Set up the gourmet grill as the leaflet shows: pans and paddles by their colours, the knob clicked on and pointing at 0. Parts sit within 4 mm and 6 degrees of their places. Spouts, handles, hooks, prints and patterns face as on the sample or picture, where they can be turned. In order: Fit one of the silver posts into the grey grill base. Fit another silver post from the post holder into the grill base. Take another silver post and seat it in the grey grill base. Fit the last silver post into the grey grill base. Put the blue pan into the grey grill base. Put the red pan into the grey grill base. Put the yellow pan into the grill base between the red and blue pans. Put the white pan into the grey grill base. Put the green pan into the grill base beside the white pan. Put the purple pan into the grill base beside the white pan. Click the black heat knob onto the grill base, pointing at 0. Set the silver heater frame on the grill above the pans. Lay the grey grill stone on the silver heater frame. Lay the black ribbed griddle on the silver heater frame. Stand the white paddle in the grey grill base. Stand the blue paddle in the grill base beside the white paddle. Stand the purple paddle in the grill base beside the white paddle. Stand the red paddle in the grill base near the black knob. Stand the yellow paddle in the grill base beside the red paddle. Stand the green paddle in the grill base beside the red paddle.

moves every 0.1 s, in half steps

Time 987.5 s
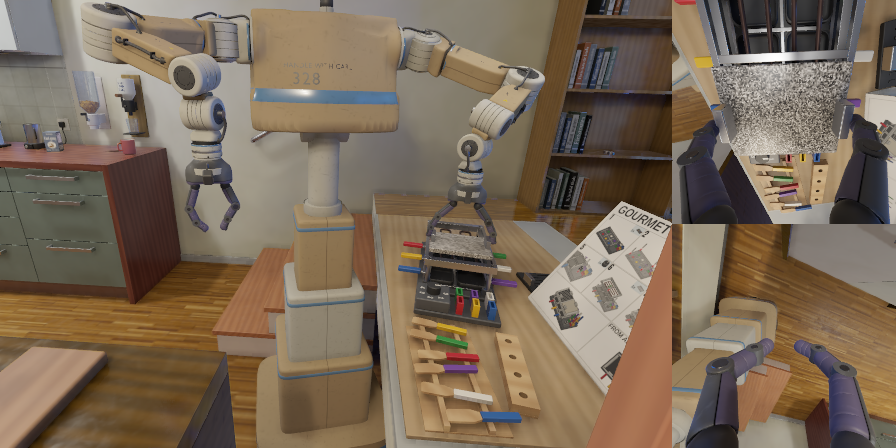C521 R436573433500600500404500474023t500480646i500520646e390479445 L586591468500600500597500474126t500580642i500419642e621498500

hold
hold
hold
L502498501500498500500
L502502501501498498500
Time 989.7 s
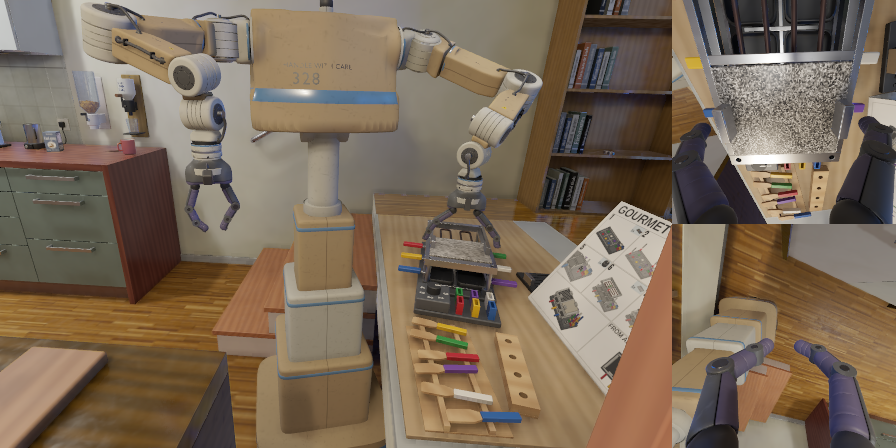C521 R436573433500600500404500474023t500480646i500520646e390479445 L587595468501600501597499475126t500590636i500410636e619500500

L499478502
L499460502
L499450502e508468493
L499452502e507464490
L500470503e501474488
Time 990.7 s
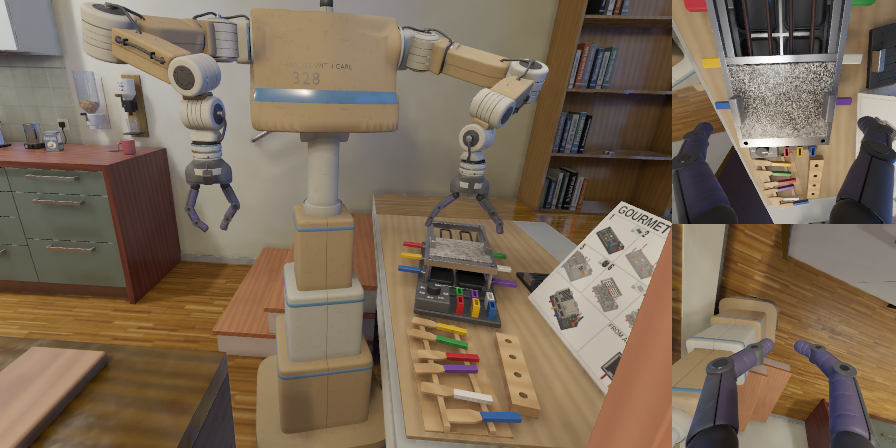C521 R436573433500600500404500474023t500480646i500520646e390479445 L587585468501600501597499475126t500590636i500411637e622493499

B510496508
B517493514
B524491520
B530489525
B535488528
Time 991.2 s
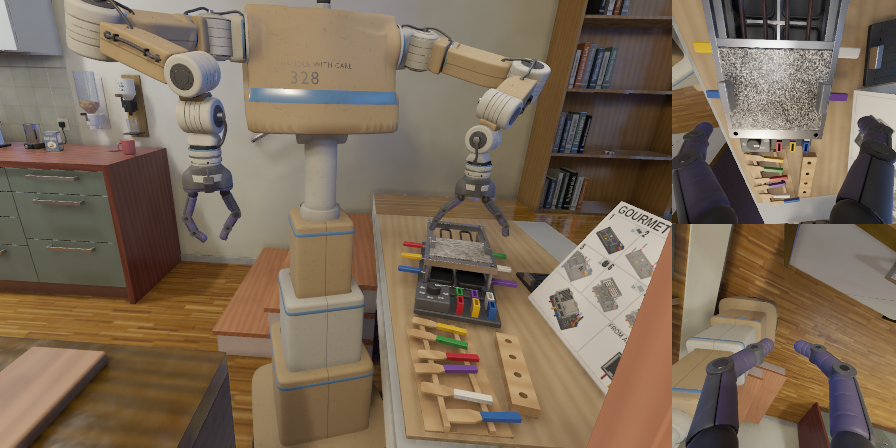C521 R441573416500600500406500467023t500480646i500520646e394479428 L589585462501600501598499482126t500590636i500411637e621493496

B539487531
B541486533
B541485534
B541485533
B539486531
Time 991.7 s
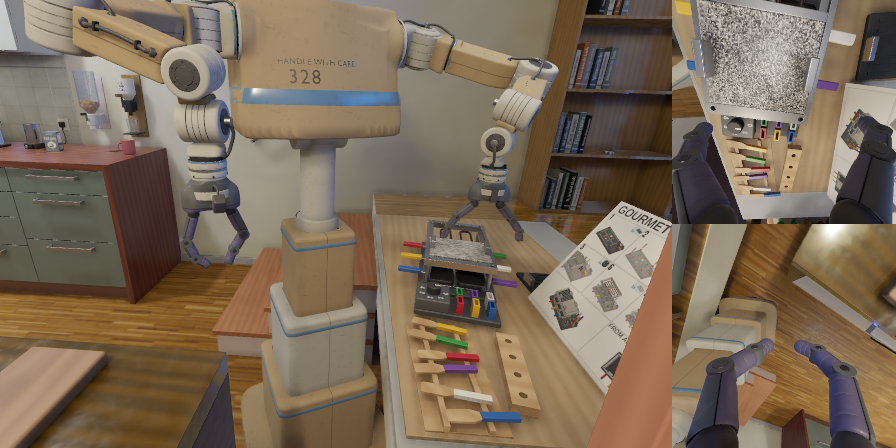C521 R452573389500600500410500456023t500480646i500520646e404479395 L593585451501600501600499494126t500590636i500411637e622493489

B535488528
B530489524
B525491520
B518494515
B510496509
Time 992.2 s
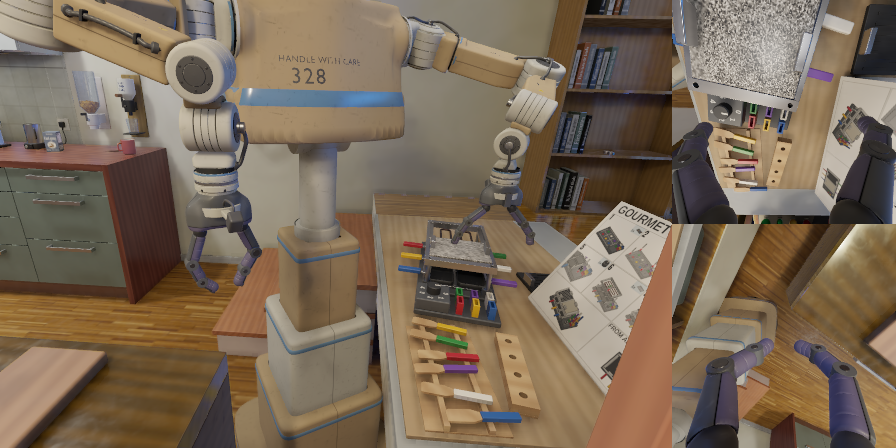C521 R461573372500600500414500449023t500480646i500520646e413479373 L597585445501600501600499501126t500590636i500411637e623493485

hold
hold
hold
hold
hold
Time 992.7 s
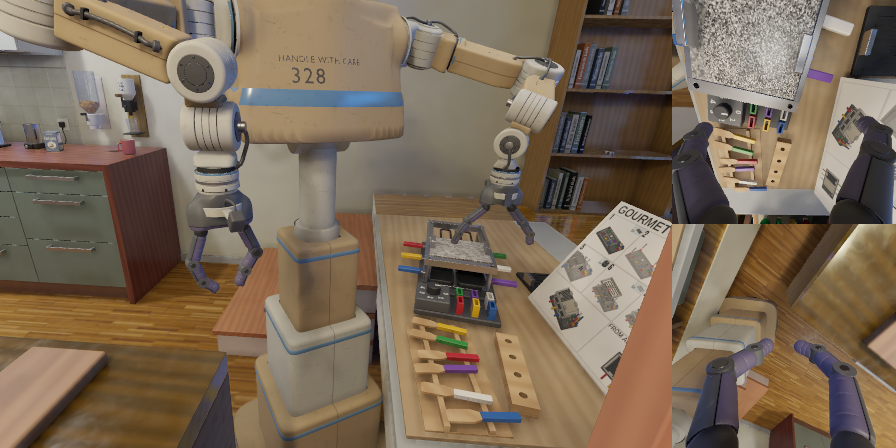C521 R461573372500600500414500449023t500480646i500520646e414479371 L597585445501600501600499502126t500590636i500411637e623493485

L498498499
hold
hold
hold
hold
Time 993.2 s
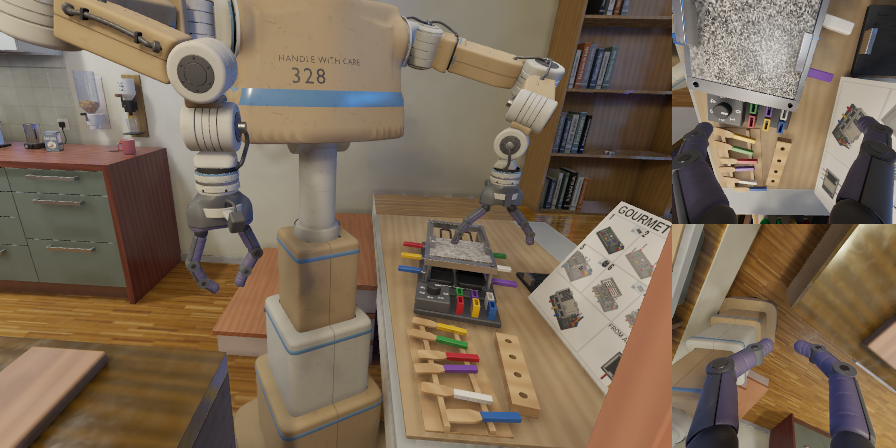C521 R461573372500600500414500449023t500480646i500520646e414479372 L597585445501600501600499502126t500590636i500411637e622493485

L499480502t500502499i500497498e502484494
L499458502e506466492
L502428501t500502499e512436494
L504408505500502500500t500501499e511420496
L517396510e513406510
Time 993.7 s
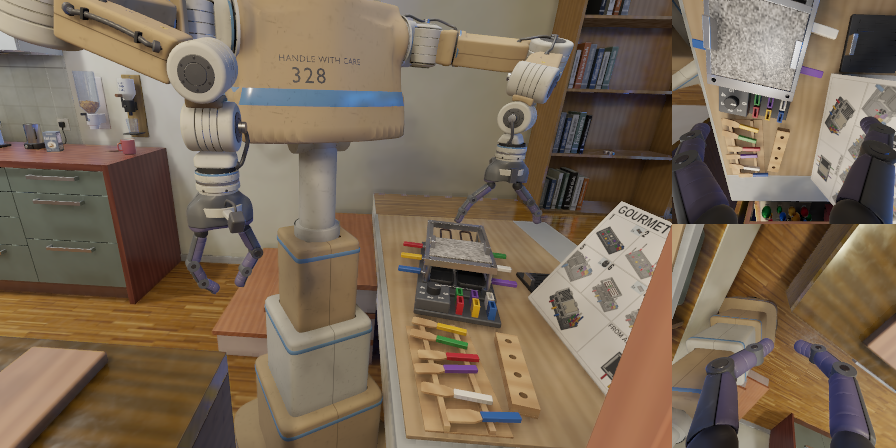C521 R461573372500600500414500449023t500480646i500520646e414479372 L598569446501600500600499501126t500592634i500408635e625481484

L534402518502502501500e512408531
L558418526502502501500e508422549
L579436532e507438563
L592462537500502500500e505468564
L597482541
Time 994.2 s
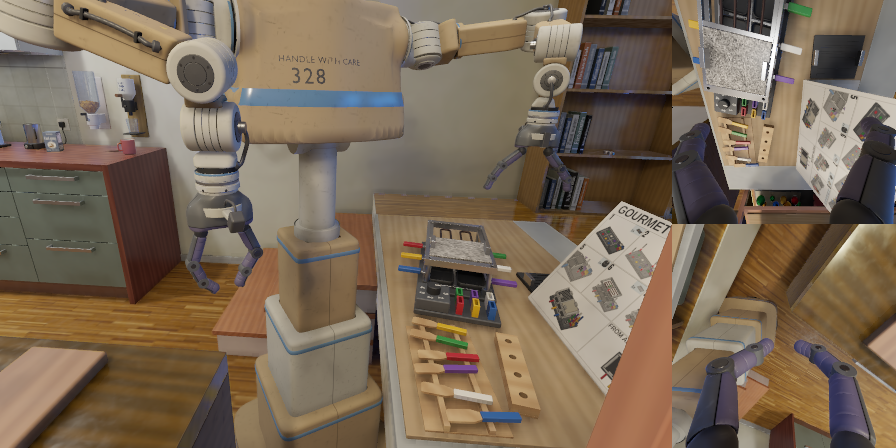C521 R461573372500600500414500449023t500480646i500520646e414479372 L617553453500600500600500499126t500592634i500408635e627464499

L599492542
L600496540501502498500
L600502540
L602508541500502497500
L593526540
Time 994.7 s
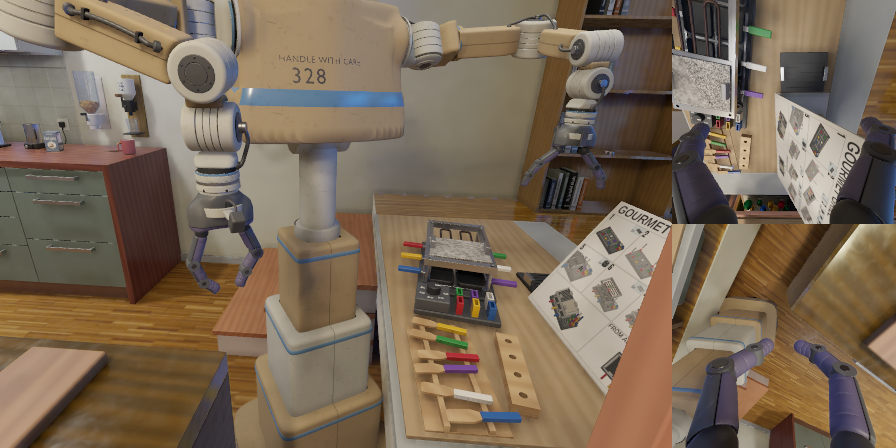C521 R461573372500600500414500449023t500480646i500520646e414479372 L643555464499600500600501498126t500592634i500408635e628467511

L584546535
L562570527500502497500
L542588517
L521600508500502497500
L506606505
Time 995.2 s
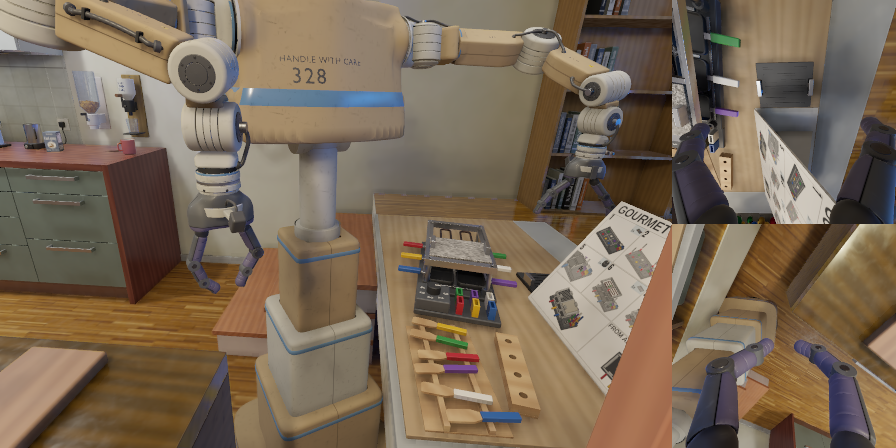C521 R461573372500600500414500449023t500480646i500520646e414479372 L657576469499600500600501496126t500592634i500408635e628475505

L498608503500502497500
L496610502
L494608501498502499500
L493600500
L493580500
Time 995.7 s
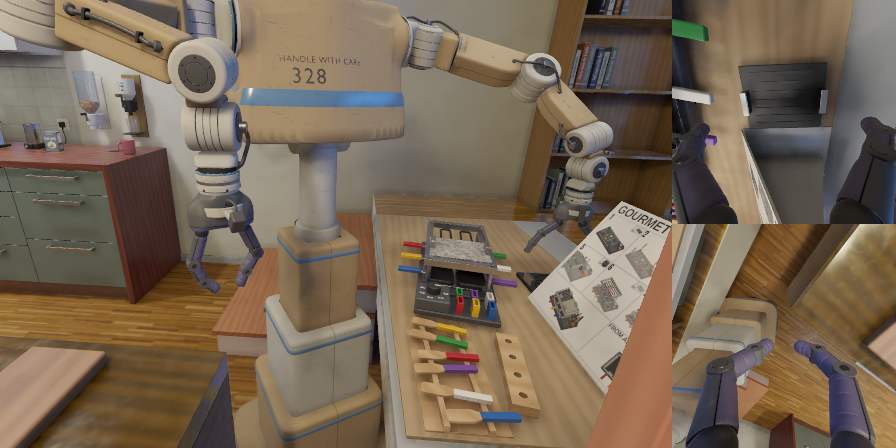C521 R461573372500600500414500449023t500480646i500520646e414479372 L657604469499600501600501495126t500592634i500408635e625492494

L493554500
L493526500
L494506501
hold
hold
L497512500
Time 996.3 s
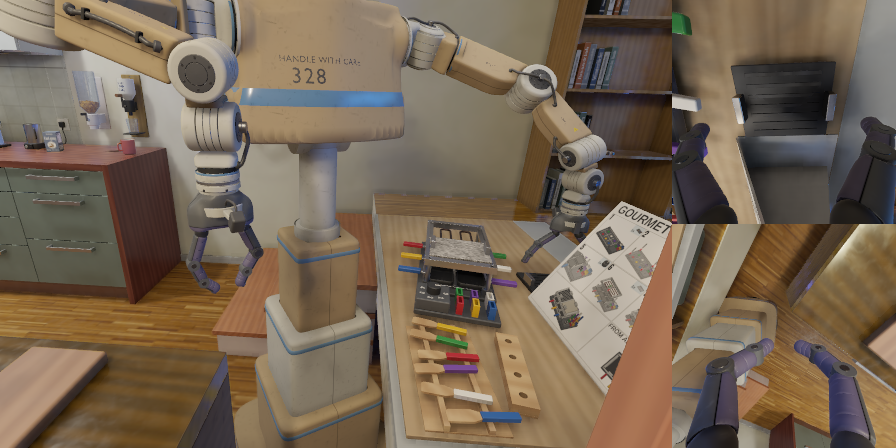C521 R461573372500600500414500449023t500480646i500520646e414479372 L657609469500600500600500495126t500592634i500408635e622498491

L497528500500502500500
L497542500
L497548500
L496536502500500497500
L494522501t500495504i500507505
